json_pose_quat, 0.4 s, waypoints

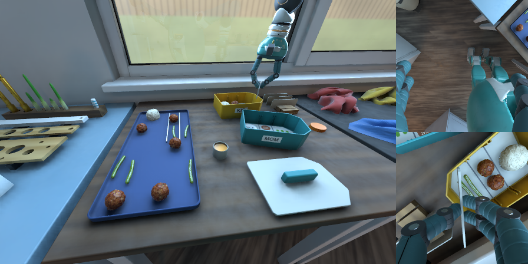R 360 -604 120, 6 3 -100, 95 31 6, 0, tips 0 -8 145, 12 7 146, -12 7 146. L 298 239 424, 0 0 -100, 0 -100 0, 126, tips 0 75 145, 12 -74 147, -12 -74 147. Base. Head -46 36. Camera 169 -63 265, 57 -58 -58, -72 -70 0
{"right": {"position": [0.360, -0.604, 0.120], "rotation": [0.015, 0.588, 0.808, 0.028], "gripper": 0.000, "thumb": [0.000, -0.008, 0.145], "index": [0.012, 0.007, 0.146], "middle": [-0.012, 0.007, 0.146]}, "left": {"position": [0.298, 0.239, 0.424], "rotation": [0.001, -1.000, 0.000, -0.001], "gripper": 0.126, "thumb": [0.000, 0.075, 0.145], "index": [0.012, -0.074, 0.147], "middle": [-0.012, -0.074, 0.147]}, "base": [0.000, 0.000, 0.000], "head": [-0.799, 0.622]}

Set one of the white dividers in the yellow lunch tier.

{"right": {"position": [0.399, -0.572, 0.116], "rotation": [0.014, 0.433, 0.901, 0.033], "thumb": [0.000, 0.008, 0.137], "index": [0.012, -0.005, 0.141], "middle": [-0.012, -0.005, 0.141]}, "left": {"position": [0.299, 0.239, 0.424], "rotation": [-0.001, -1.000, 0.000, 0.000]}, "head": [-0.793, 0.622]}
